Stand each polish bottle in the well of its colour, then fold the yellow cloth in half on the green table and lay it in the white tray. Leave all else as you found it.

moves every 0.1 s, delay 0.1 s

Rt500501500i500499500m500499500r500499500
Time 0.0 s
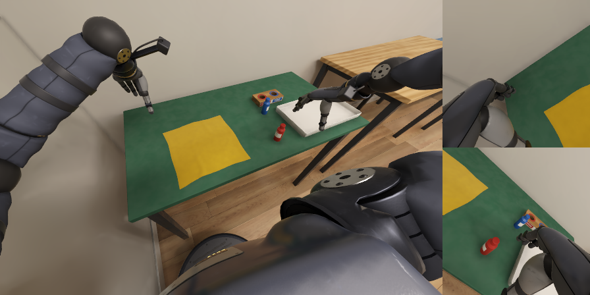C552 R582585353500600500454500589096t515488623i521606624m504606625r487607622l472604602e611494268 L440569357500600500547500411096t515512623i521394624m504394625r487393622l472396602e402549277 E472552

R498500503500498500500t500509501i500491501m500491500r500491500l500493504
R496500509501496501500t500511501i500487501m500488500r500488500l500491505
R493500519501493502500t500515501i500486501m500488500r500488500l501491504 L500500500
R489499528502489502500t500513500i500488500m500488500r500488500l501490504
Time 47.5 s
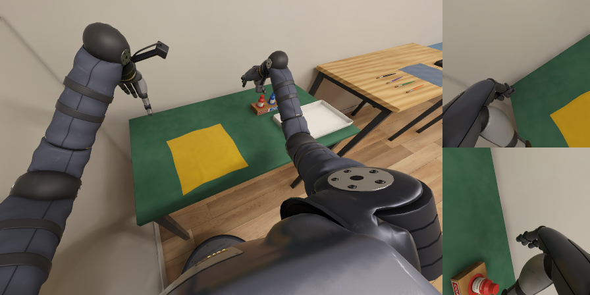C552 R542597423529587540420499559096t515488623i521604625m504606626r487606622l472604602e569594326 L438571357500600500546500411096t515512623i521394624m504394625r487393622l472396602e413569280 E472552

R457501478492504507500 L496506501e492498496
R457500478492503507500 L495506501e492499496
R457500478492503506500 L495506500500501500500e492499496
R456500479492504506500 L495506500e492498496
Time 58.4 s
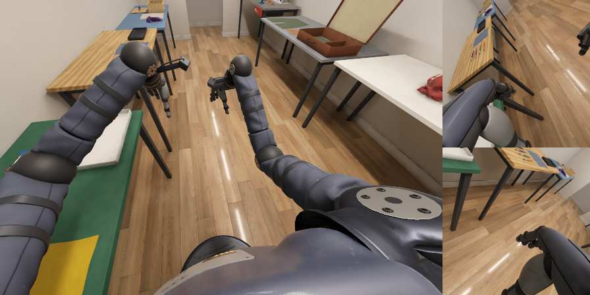C552 R500598391501600499443501582096t515488623i521604625m504606626r487606622l472604602e540599318 L451580367500600500530500405096t515512623i521394624m504394625r487393622l472396602e408565286 E480552

B500500451
L499500500 B500500457
B500500462
L498500499 B500500467
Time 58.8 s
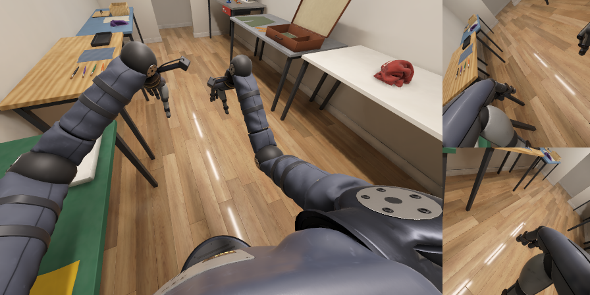C552 R500598392501600499443501582096t515488623i521604625m504606626r487606622l472604602e540599318 L451580367500600500530500405096t515512623i521394624m504394625r487393622l472396602e408565287 E480552

R499499499 B500500473
B500500480
B500500486
R498500500 L499499499 B500500491
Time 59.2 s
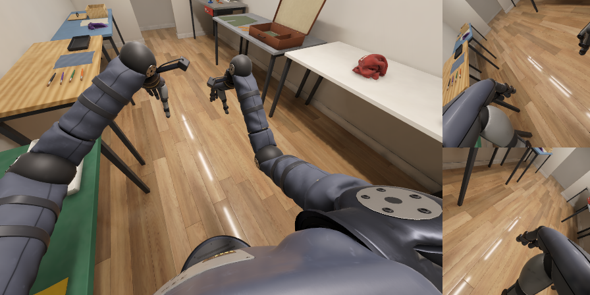C552 R500598391501600499443501582096t515488623i521604625m504606626r487606622l472604602e541599318 L450580367500600500530500405096t515512623i521394624m504394625r487393622l472396602e408565287 E480552

B502500497
L499500500 B512500500
B527500501
B540500501
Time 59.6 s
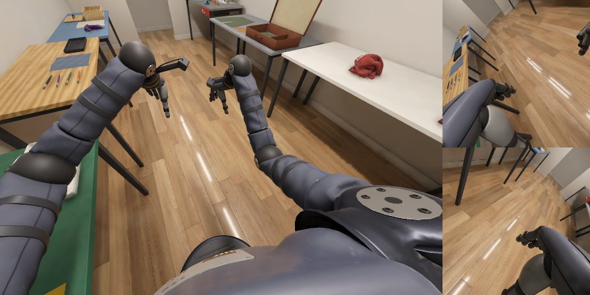C552 R499598392500600500443500582096t515488623i521604625m504606626r487606622l472604602e541599318 L450580368500600501530501405096t515512623i521394624m504394625r487393622l472396602e409565288 E480552

B544500501
B539500500
B527500500
hold
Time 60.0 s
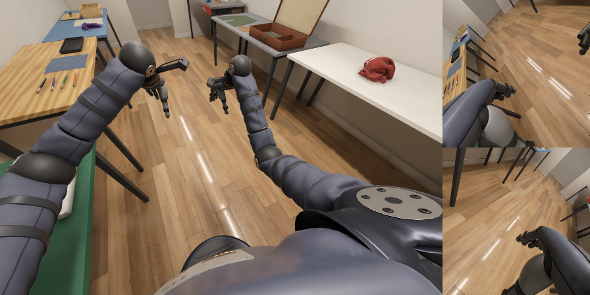C552 R500599391501600499443502582096t515488623i521604625m504606626r487606622l472604602e543599314 L450581367500600499530499405096t515512623i521394624m504394625r487393622l472396602e410565284 E480552

B501500504
B499500510
B499500517
B499500523
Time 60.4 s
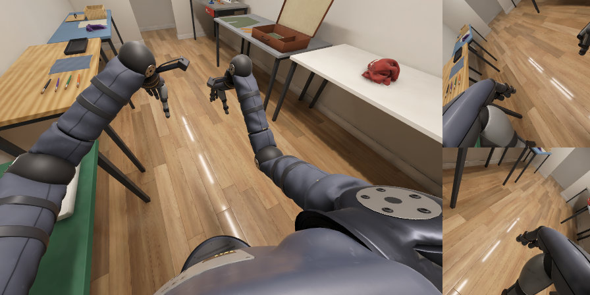C552 R500597391500600500443500582096t515488623i521604625m504606626r487606622l472604602e542599318 L450579367499600501530501405096t515512623i521394624m504394625r487393622l472396602e408565290 E480552

R496506506 B500500529
L498503503 B501500535
B500500541
L500497496 B500500547
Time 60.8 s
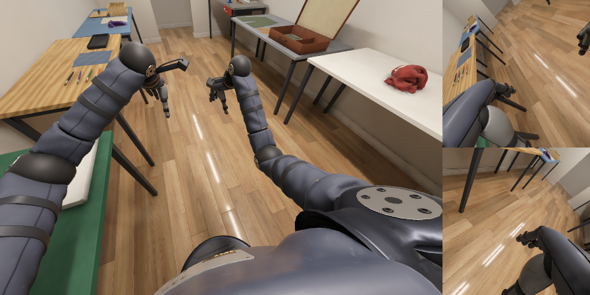C552 R499599391501600499443501582096t515488623i521604625m504606626r487606622l472604602e543599316 L450581367500600500530500405096t515512623i521394624m504394625r487393622l472396602e410565288 E480552

R499498498500499500500 L499499498500499500500 B500500552
B500500557
L499501501 B500500561
B500500565
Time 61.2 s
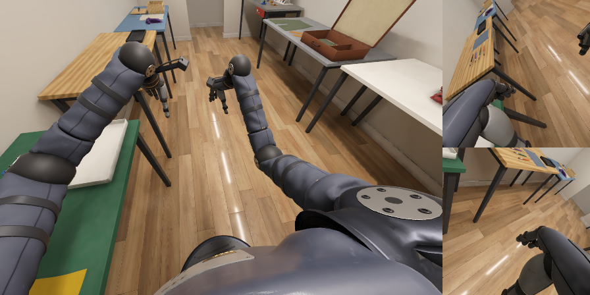C552 R499599391501600499442501582096t515488623i521604625m504606626r487606622l472604602e544599316 L450581367500600500531500405096t515512623i521394624m504394625r487393622l472396602e410565290 E480552

R499499499 B500500569
B500500573
B500500576
L499500500 B500500578
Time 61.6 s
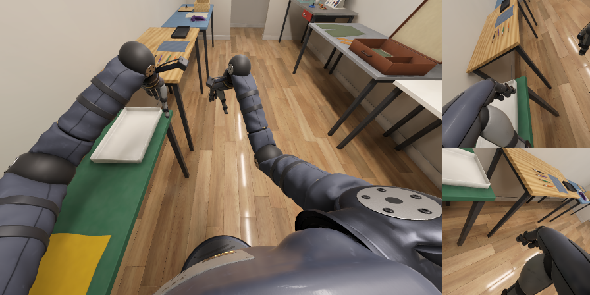C552 R499598392501600499442501582096t515488623i521604625m504606626r487606622l472604602e544599317 L450580367500600500531500405096t515512623i521394624m504394625r487393622l472396602e411565291 E480552

B500500580
B500500582
B500500583
B500500584
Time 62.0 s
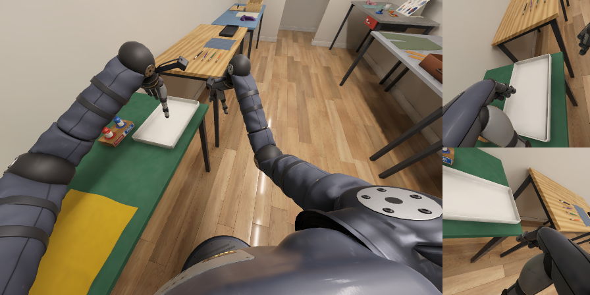C552 R499598392501600499442501582096t515488623i521604625m504606626r487606622l472604602e544599316 L450580367500600500531500405096t515512623i521394624m504394625r487393622l472396602e411565291 E480552

B500500584
B500500583
B500500582
B500500580
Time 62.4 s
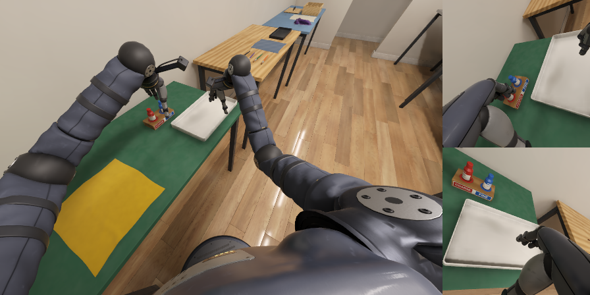C552 R499598391501600499442501582096t515488623i521604625m504606626r487606622l472604602e544599316 L450580367500600500531500405096t515512623i521394624m504394625r487393622l472396602e411565291 E480552

B500500578
B500500576
B500500573
B500500570
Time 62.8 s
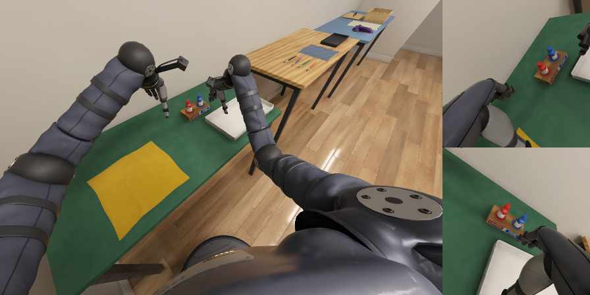C552 R499598391501600499442501582096t515488623i521604625m504606626r487606622l472604602e544599317 L450580367500600500531500405096t515512623i521394624m504394625r487393622l472396602e411565290 E480552

B500500566
B500500561
L501499500 B500500556
B500500552
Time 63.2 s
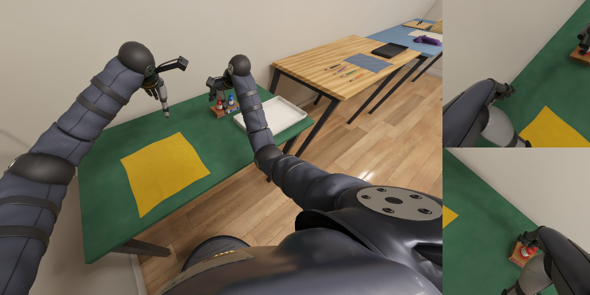C552 R499598392501600499442501582096t515488623i521604625m504606626r487606622l472604602e544599317 L450580367500600500531500405096t515512623i521394624m504394625r487393622l472396602e410565290 E480552

B500500547
R501500499 L501500500 B500500541
B500500535
R502500500 B500500529
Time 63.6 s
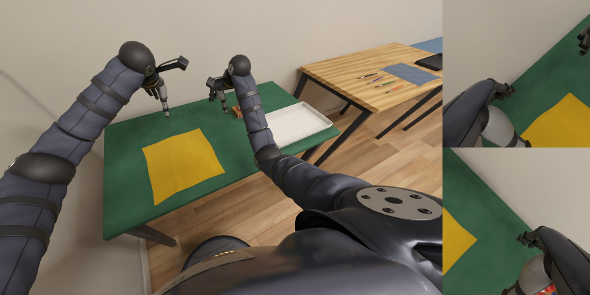C552 R499598391501600499442501582096t515488623i521604625m504606626r487606622l472604602e543599317 L450580367500600500531500405096t515512623i521394624m504394625r487393622l472396602e410565289 E480552

B500500523
L501500500 B500500517
R501500500500501500500 L502500500 B500500510
hold
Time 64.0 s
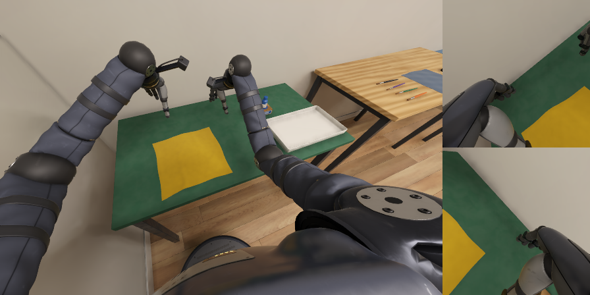C552 R499598391501600499443501582096t515488623i521604625m504606626r487606622l472604602e542599317 L450580367500600500531500405096t515512623i521394624m504394625r487393622l472396602e409565288 E480552

L501500500500501500500
hold
hold
R500499500
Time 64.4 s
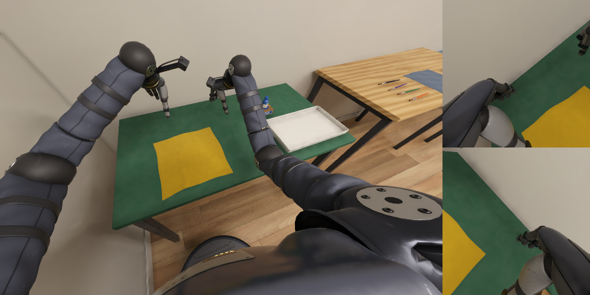C552 R500599391501600499443501582096t515488623i521604625m504606626r487606622l472604602e541599317 L450580367500600500530500405096t515512623i521394624m504394625r487393622l472396602e409565288 E480552

hold
hold
hold
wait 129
R498504500t500509501i500495500m500495499r500496500l500497502 L497506500t500495501i500504501m500505500r500505500l500503502
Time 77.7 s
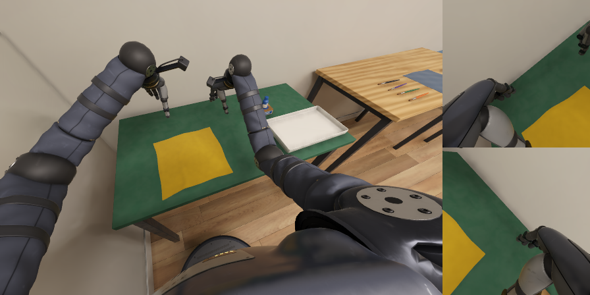C552 R500598392501600499443501582096t515488623i521604625m504606626r487606622l472604602e542599318 L450580367500600500530500405096t515512623i521394624m504394625r487393622l472396602e409565288 E480552

R495508500t500516501i500488500m500488499r500489500l500491505 L493514499t500489501i500512501m500512500r500512500l500509505
R492513499500499500500t500515501i500490500m500489500 L487524499t500489501i500512501m500512500r500512500
R489517499t500513500i500493499m500487500r500490499l500491504 L481532499t500487500i500512500m500512500r500512500l501509504
R487521499500498500500t500513500i500492499m500488500r500489500l500491503 L478537499500499500500t500488500i500511500m500512500r500512500l501510503
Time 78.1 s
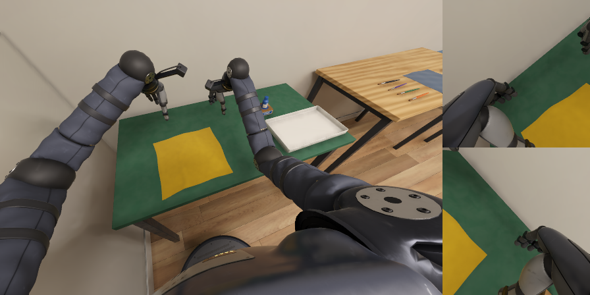C552 R498602391501600499443501582078t515502624i521592626m504596625r488597622l472597606e541600316 L447586367500600500530500405083t515503624i521405626m504404625r488403622l472403606e407568286 E480552

R486521500t500514500i500489500m500488500r500489500l500491502 L478540499t500488500i500511500m500512500r500512500l501509502
R486521500501498501500t500514500i500489500m500488500r500488500l500487501 L477541498501499500500t500487500i500511500m500512500r500512500l500512501
R486521499501497501500t500509500i500488500m500488500r500488500l500487500e501506495 L476540498501499500500t500488500i500511500m500512500r500512500l500513500
R484521499500497500500t500502500i500490500m500493500r500488500l500490500e500503497 L473538498500499500500t500490500i500510500m500510500r500507500l500511500
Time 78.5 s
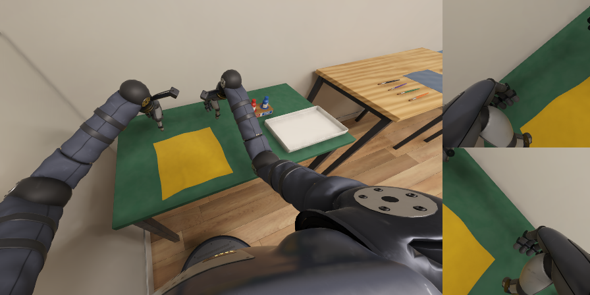C552 R492611391500600500440501580050t515517624i521582625m504582625r488584622l472585609e539603313 L437604367500600500531500405055t515488624i521418626m504418625r488418622l473415609e401578278 E480552

R483521500500497500500t500501500i500495500m500495500r500495500e496502497 L471536499499498500500t500493499i500505499m500502499r500506500l500505500
R485524500500498500500m500499500r500496500e498503497 L476535499t500501500i500503500m500503500l500502500
R490527499500499500500t501508498i500497499m500498499e502505496 L484533499t500496499i500504499
R496523500500499500500t500501500i500498500m500499500e503505496 L492526499t501484496i500510498m500507499
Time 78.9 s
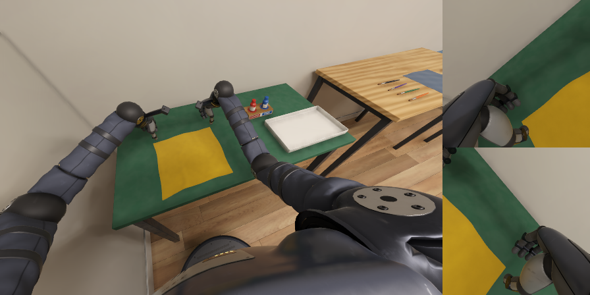C552 R485621391501600499437501578038t515520624i521574626m504574625r488574622l472575609e539604312 L426620366500600499533499406037t515479624i521427625m504425625r488427622l473425609e398584272 E480552

R500516500t500507499i500494499m500497500 L498517500t500497500i500502500m500501500
R501508499t499497501i500500501m500499501 L500509500t501490498i500504499m500503499
R500503499i500501500 Lt499509502i500494501m500498500
R500500500 Lm500498501
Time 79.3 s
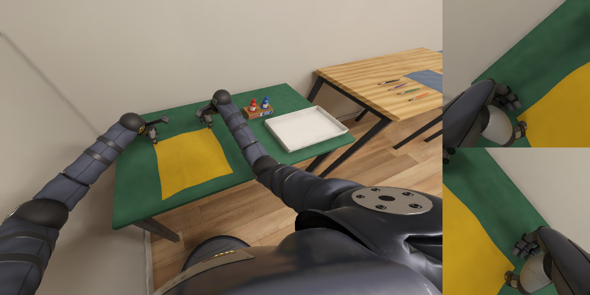C552 R484629391501600499436501577030t515526624i521569625m504571625r488573622l472575609e540606311 L424629366500600499533499406025t516472623i521433625m504430625r488427622l473425609e398587270 E480552

Rt500498500 Li500495501m500498501
hold
R500499500 L501499500e505507499
Le513518497
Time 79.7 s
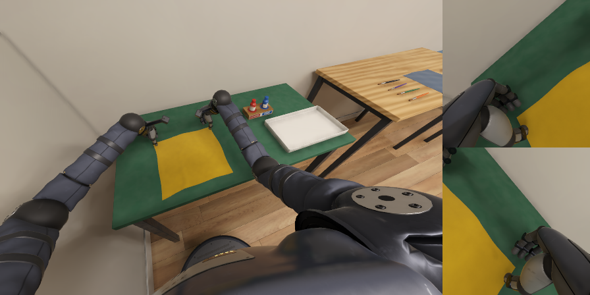C552 R484629391501600499436501577035t515522624i521572625m504572626r488573622l472575609e540606311 L424629366500600499533499406035t515478624i521428625m504428625r488427622l473425609e398587270 E480552

Le519524496
Le522523497
L500500500e523521498
Le525520498
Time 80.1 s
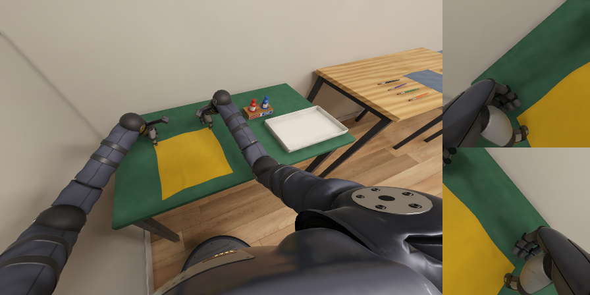C552 R484629391501600499436501577035t515522624i521572625m504572626r488573622l472575609e540606311 L424629366500600499533499406035t515478624i521428625m504428625r488427622l473425609e405596268 E480552

Le527519499
Le528517500
Le528515501
L500500500500500500500e520509501
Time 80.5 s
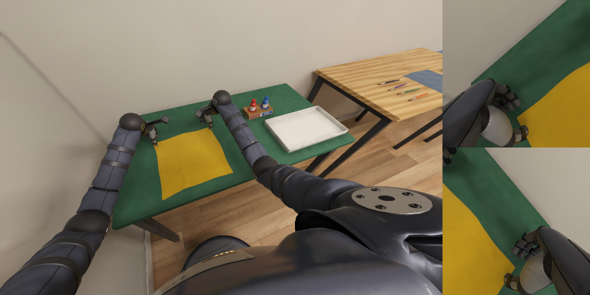C552 R484629391501600499436501577035t515522624i521572625m504572626r488573622l472575609e540606311 L424629366500600499533499406035t515478624i521428625m504428625r488427622l473425609e417604268 E480552

Le508503500
hold
hold
hold
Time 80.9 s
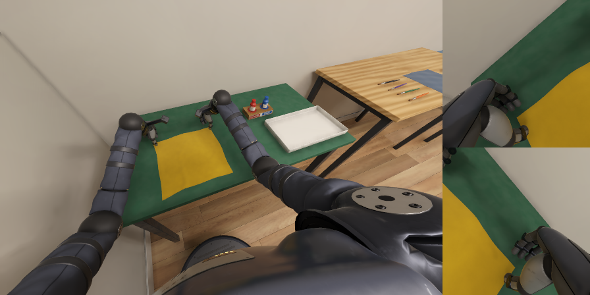C552 R484629391501600499436501577035t515522624i521572625m504572626r488573622l472575609e540606311 L424629366500600499533499406035t515478624i521428625m504428625r488427622l473426609e422607268 E480552

R501506501 L500506499
R502512501e506501500 L500511499e495501496
R502513501e507501500 L500513499e492500496
R501512500e504502499 L499511500e493499497
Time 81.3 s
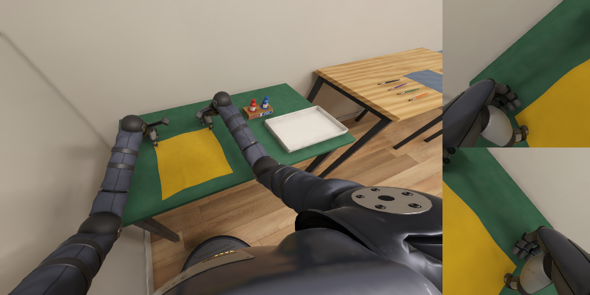C552 R484631392501600499436501577035t515522624i521572625m504572626r488573622l472575609e541606310 L424631366500600499533499406035t515478624i521428625m504428625r488427622l473426609e421607267 E480552

R500510500 L500509499e494499498
R500507500 L500507500e495499499
L500504500e497499500
R500504500
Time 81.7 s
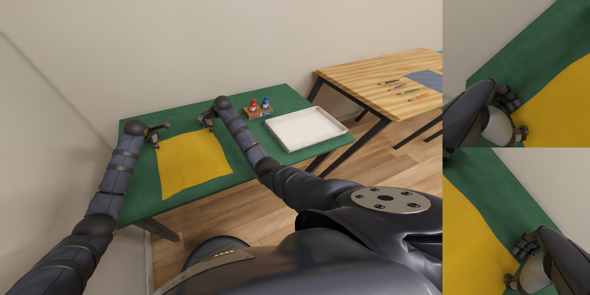C552 R484635392501600500436501577035t515521624i521572625m504572625r488573622l472575609e542607310 L424635366500600499533499406035t515478624i521428625m504429625r488427622l473426609e418607266 E480552

R500504500499500500500
hold
Rt500504500i500497500m500495500r500495500l500496500 Lt501496500i500503500m500504500r500504500l500504500
R501504499t500505500i500496500l500495500 L500503499i500504500m500505500r500505500l500505500
R502504498i500496500r500495500l500495500 L500503497i500504500r500505500l500505500
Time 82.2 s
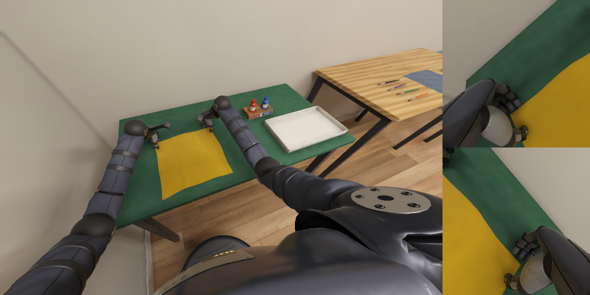C552 R484635392500600499436501577035t515521624i521571625m504572625r488572622l472574609e542607310 L424635366500600500533499406035t515478624i521428625m504428625r488428622l473426609e418606267 E480552

R502504497t500505500i500496500m500494500r500494500l500495500 L501503497t500496500i500504500m500505500r500505500l500505500
R502504498t500504500i500496500m500495500r500495500l500495500 L501503497t500497500i500504500m500505500r500505500l500505500
R502504498t501504500i500496500m500495500r500494500l500495500 L501503497t500497500i500504500m500505500r500505500l500505500
R503504497t501504500i500496500m500494500r500494500l501494500 L501503497t500497500i500505500m500505500r500505500l500505500
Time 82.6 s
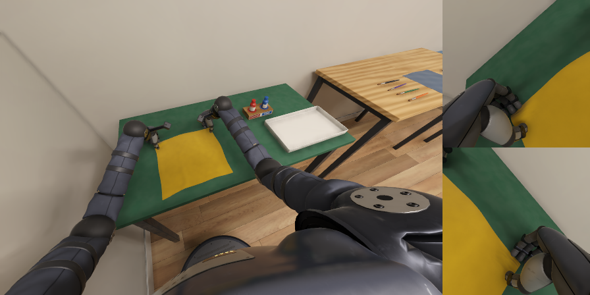C552 R485635391500600499436501577025t514526624i521566625m504565626r488564622l472567609e542608310 L424635365500600500533499406024t515473624i521433625m504435625r488435622l473433609e418607265 E480552

R503503497t501504500i500495500m500494500r500494500l501494500 L501503497t500497501i500505500m500505500r500505500l500505500
R503503497t501504500i500495500m500494500r500494500l500494500 L501503496i500506500m500505500r500505500l500505500
R503503497t500504500i500495500m500494499r500494500l500495500 L501504496t500496500i500508499m500505499r500505500l500505500
R503503497i500494500m500494500r500494500l500495500 L501503496t500495500i500508499m500506500r500505500l500505500
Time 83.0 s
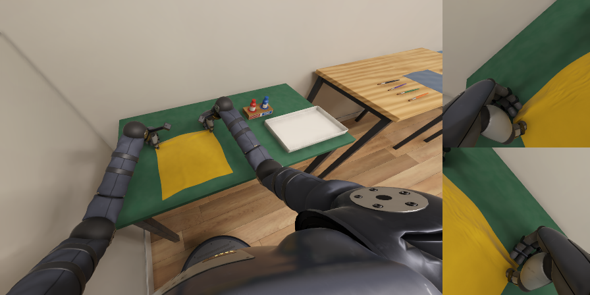C552 R486635390500600499436501577014t515531624i521562626m504559626r488557622l473560609e543608309 L424635364500600500533500406016t515469624i521435626m504441626r488441622l472439609e417608264 E480552

R503503497t500503501i500494500m500494500r500494500l500494500 L501503495t500495500i500508499m500505500r500505500l500505500
R503504497t500504500i500492499m500494499r500494500l500494500 L501503496i500507499m500505500r500505500l500505500
R503504497t500505500i500490499m500494499r500495499l500494500 L501504495t500495500i500505500m500500499r500505500l500505500
R504504496t500506500i500495499m500494500l501495500 L501504495t500495500i500505500r500506500l500505500
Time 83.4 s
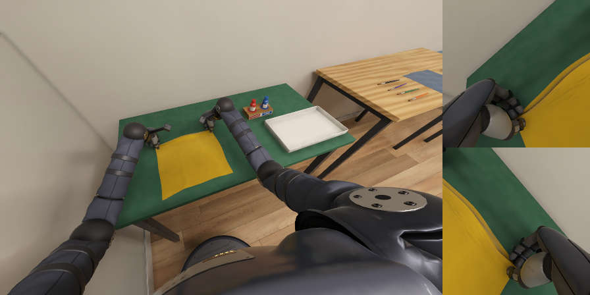C552 R486635389500600500436500577006t515535625i521560627m504552626r487550622l472554609e544609308 L425635362500600500533500406005t515464624i521444625m504445626r488447622l472445609e417608263 E480552

Ri500496498 Lt500495500i500505500l500504500
R502503498t500506500m500496499 L501503498t500495500i500502499
R503497497t500508499 L502498496t500494500
R504491494t500508499 L503492493t500494500
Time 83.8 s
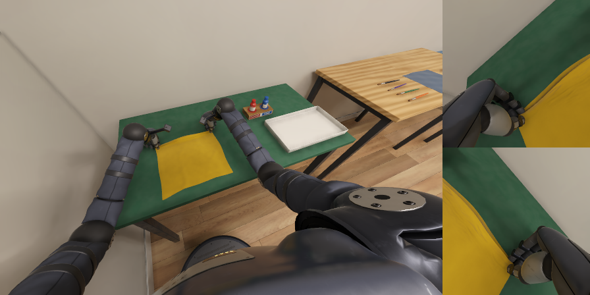C552 R487634388500600500436500577000t515538625i521554626m504550627r487547621l473549610e545610308 L425635362500600500533500406000t515460625i522445627m504444625r488452622l472450609e417609263 E480552

R504486492 L503485492r500498500
R504483491t500510496i499494498m501494497 L503483491t501492496i499507498m500502499l501498500
R503485493t501517493i499490497m501492496 L502485492t502483493i499513496m500506498r500501500l501500500
R502488495t502522490i499487495m501491495 L502489494t502478491i498517495m500507498
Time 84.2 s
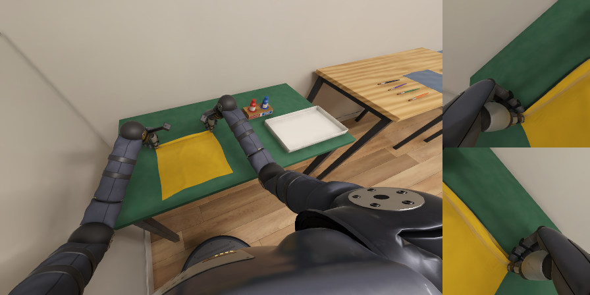C552 R489629385500600499436501577000t516541626i521556626m503550627r488547621l473549609e545611306 L427629358500600499533499406000t515457625i522443626m504444625r488451622l472450609e416609262 E480552

R502493497 L501494497
Lt502478491l500501500
hold
L500500500
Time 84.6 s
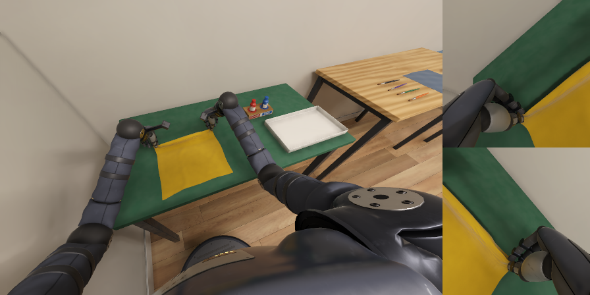C552 R489626383500600499436501577000t516542625i521555626m503549626r488547621l473549609e545611306 L427626356500600499533499406000t514457625i521446627m504447625r488453622l473451609e416609262 E480552

R500499500e495502497 L500499499
R502494495501500500500e495504495 L502494495e494498499
R505487489501499501500e500505494 L504487489501499501500e492498496
R509479480502499502500e504507492 L507478480502499501500e489499493
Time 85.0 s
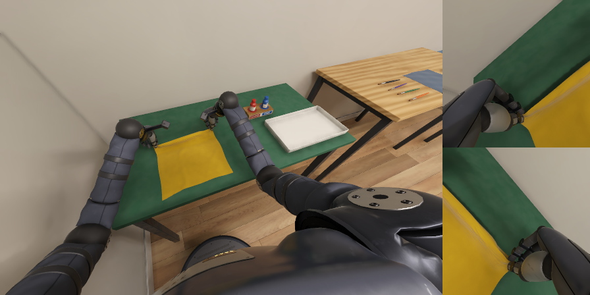C552 R490624382500600500436500577000t516542625i521555626m503548626r488547621l473549609e544611305 L428624355500600499534499406000t514456625i521446627m504447625r488453622l473451609e415609261 E480552

R512474473502499502500e504509489 L511473473503500501500e489500491
R514474466502498501500e504511486 L514474466502500501500e492503489
R516480461502498501500e505512482 L515480461501499501500
R518490458500498500500e507514477 L516490458
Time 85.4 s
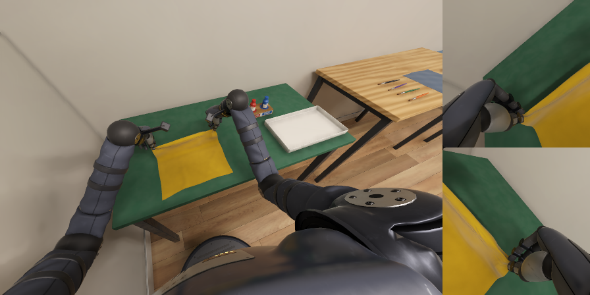C552 R495613369497600503434496575000t516542625i521555626m503548626r488547621l473549609e545615300 L433614342498600504534504406000t514456625i521446627m504447625r488453622l473451609e411609258 E480552

R518498457e508515475 L517498457499500500500
R517506459499499499500e511515472 L516506458
R516512462498499499500 L515512460498500499500
R514516467498499499500 L513516467498500499500
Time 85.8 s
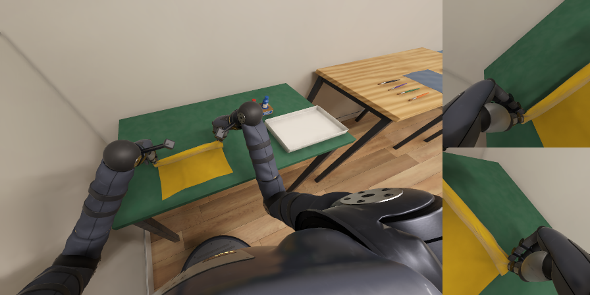C552 R502613351498600503433496574000t516542625i521555626m503548626r488547621l473549609e549622288 L440614324498600504535504406000t514456625i521446627m504447625r488453622l473451609e411614249 E480552

R512519473 L511519473
R510522477499499499500 L509521477498500500500
R509524479499499498500 L508523479
R509525480 L507524480e506509471
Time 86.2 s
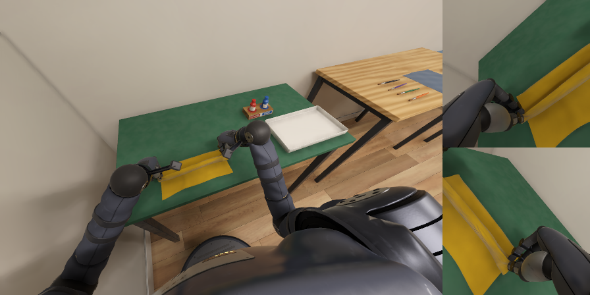C552 R507622339499600502432498573000t516542625i521555626m503548626r488547621l473549609e555627274 L444622312499600501535502406000t514456625i521446627m504447625r488453622l473451609e412619237 E480552

R508524481499499499500 L507524481499500500500e506508470
R507520484 L506520484
R505515489 L504515489499500500500
R503508495t500513494i499493497m501498497r500504501l499504500 L501509494t502486494i500509496m501501499r500496500l499496500
